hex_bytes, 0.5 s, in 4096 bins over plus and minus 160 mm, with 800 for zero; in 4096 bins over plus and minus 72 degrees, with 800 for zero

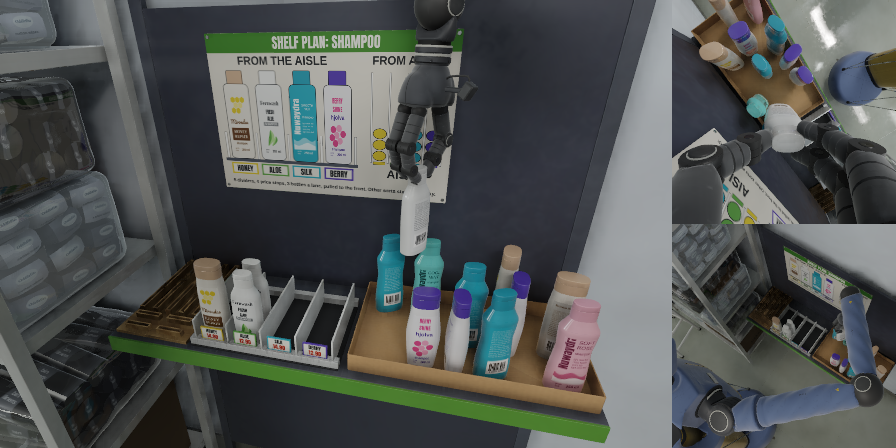R 145 240 701, -6 100 -6, -78 -8 -62, 23, tips 0 -24 175, 15 24 178, -15 19 177. Base. Camera 605, -1 45 90, 100 2 0

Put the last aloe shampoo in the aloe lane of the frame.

315C1685D80288725CF22800800800800800800800800800800800800
